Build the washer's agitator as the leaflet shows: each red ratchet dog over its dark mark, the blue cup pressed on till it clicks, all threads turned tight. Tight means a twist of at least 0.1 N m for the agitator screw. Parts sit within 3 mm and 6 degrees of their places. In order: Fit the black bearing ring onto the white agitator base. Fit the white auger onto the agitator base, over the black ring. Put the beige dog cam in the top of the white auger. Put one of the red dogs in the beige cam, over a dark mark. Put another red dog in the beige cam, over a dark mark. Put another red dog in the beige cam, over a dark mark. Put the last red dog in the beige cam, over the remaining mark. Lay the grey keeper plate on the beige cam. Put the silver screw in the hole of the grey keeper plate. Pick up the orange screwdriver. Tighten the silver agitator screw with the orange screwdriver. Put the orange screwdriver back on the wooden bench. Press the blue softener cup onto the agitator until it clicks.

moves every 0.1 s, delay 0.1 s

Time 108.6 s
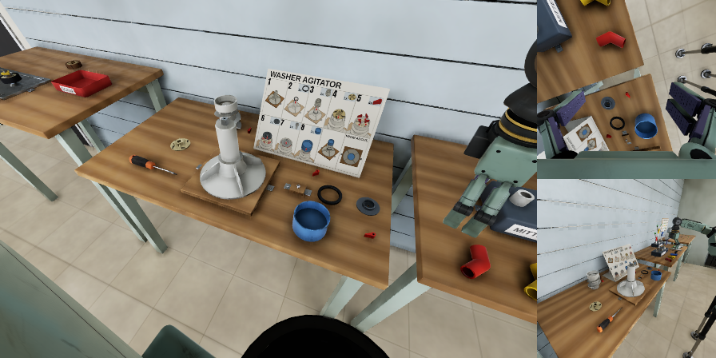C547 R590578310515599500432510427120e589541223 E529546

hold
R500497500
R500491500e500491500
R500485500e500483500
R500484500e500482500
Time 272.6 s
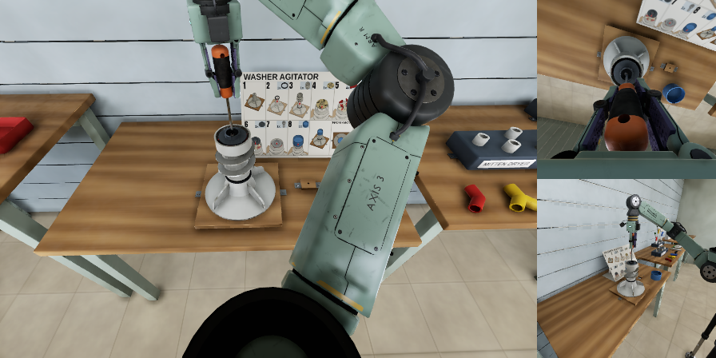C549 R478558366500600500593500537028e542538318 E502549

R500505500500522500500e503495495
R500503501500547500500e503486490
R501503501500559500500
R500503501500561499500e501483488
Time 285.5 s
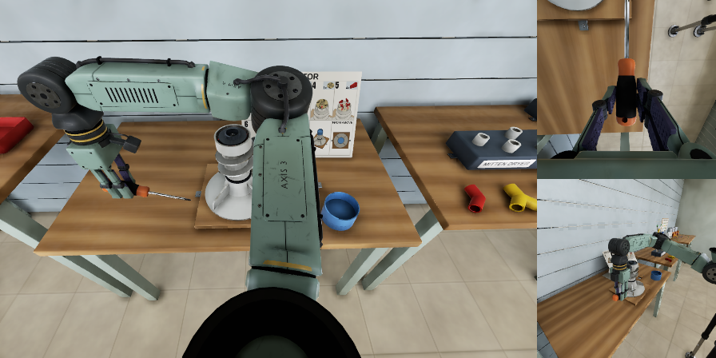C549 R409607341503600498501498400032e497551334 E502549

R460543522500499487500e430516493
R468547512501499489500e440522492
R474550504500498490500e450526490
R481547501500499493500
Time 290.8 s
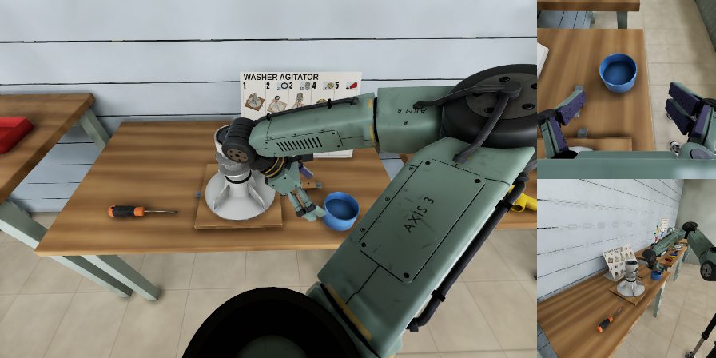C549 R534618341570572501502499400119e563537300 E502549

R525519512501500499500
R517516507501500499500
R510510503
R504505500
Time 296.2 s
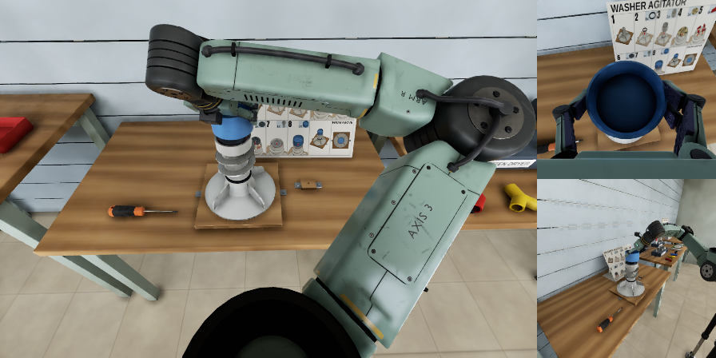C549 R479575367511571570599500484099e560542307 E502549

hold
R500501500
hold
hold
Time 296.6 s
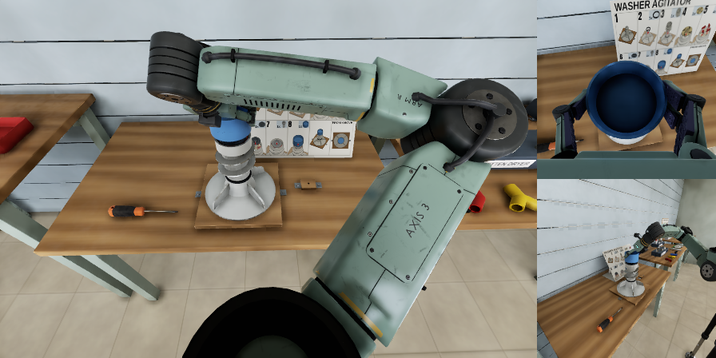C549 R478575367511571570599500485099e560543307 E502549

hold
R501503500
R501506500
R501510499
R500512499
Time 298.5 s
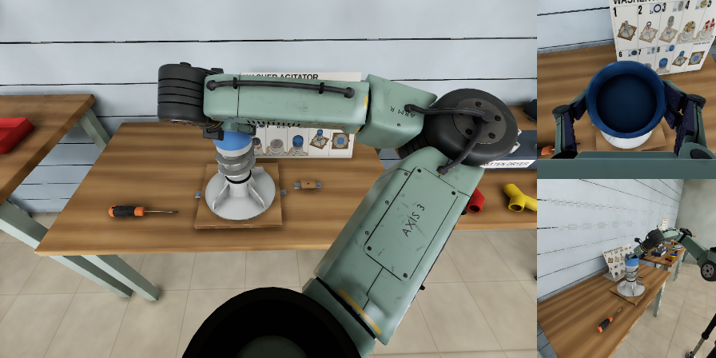C549 R478582367511569572599501484100e561547309 E502549

R500504500
R500501500
R500499500
R500497500
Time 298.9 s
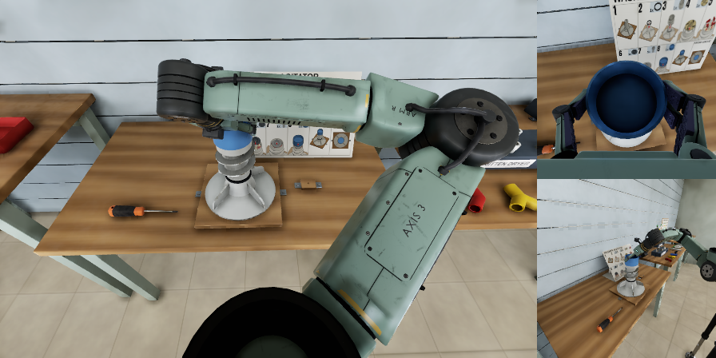C549 R479582367511570570599500484100e561546308 E502549

hold
hold
R500499500
R500500500500500500518
hold
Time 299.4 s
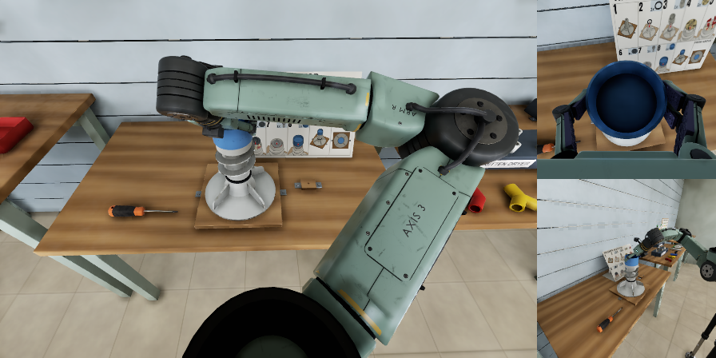C549 R479582367511571570599500484099e561546308 E502549

hold
hold
hold
hold
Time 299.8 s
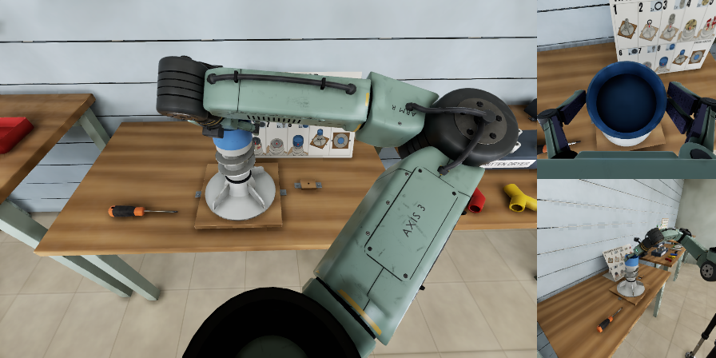C549 R479582367511571570599500485118e561546308 E502549

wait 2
R500497497e498495498
R499493493e499493497
R498486487e498490496
R497479482
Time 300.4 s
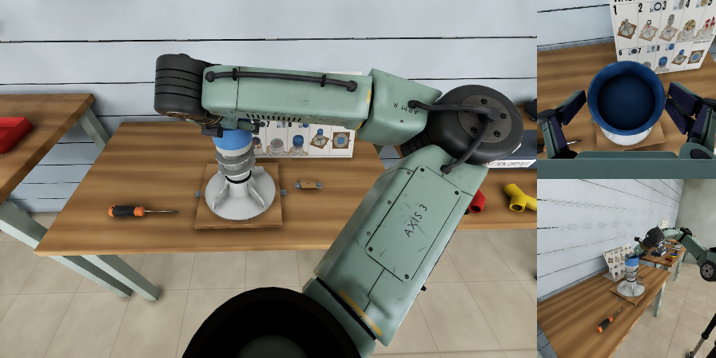C549 R478580366511571570599500484118e561545308 E502549

R497473478
R497471477
R496469476
R496467475
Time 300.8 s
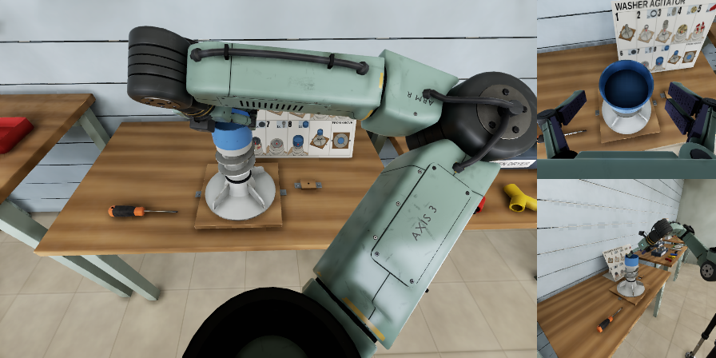C549 R477568356511571570599500485118e559538305 E502549

R496466475
R496469476
R497476482e493484494
R498484489
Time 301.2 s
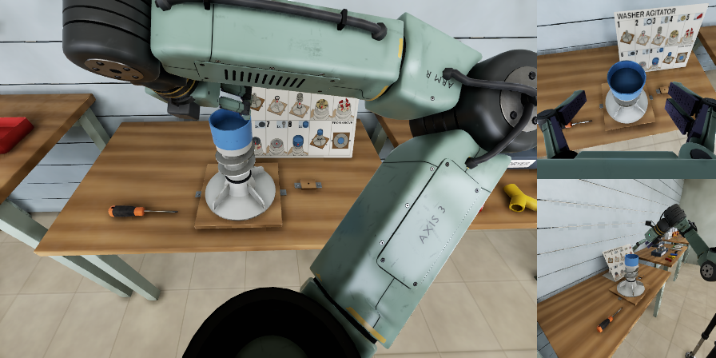C549 R475554345510571570599500485118e556531303 E502549

R499493496
hold
R500500500
hold
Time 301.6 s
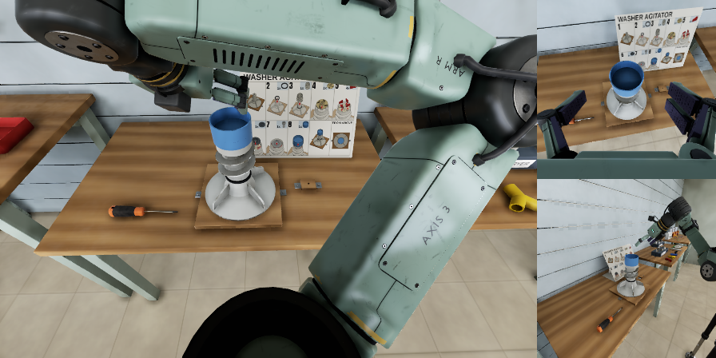C549 R475552343511571570599500485118e556530302 E502549

hold
hold
hold
hold
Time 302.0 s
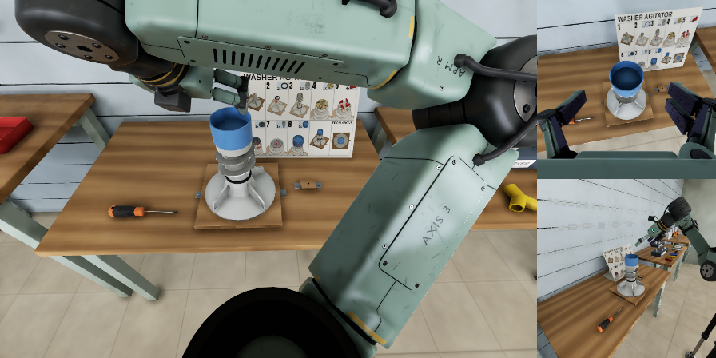C549 R475552343511571570599500485118e556530302 E502549

hold
hold
hold
hold
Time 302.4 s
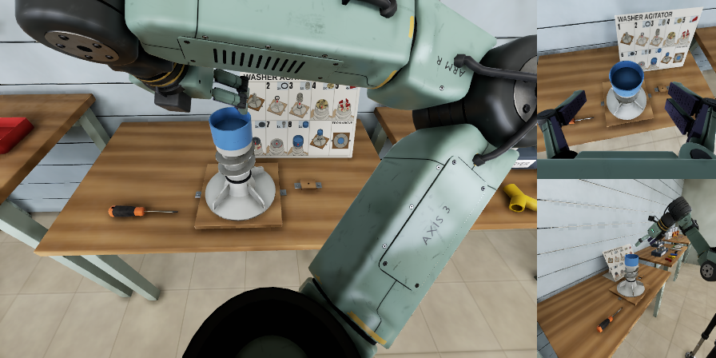C549 R475552343511571570599500485118e556530302 E502549

done
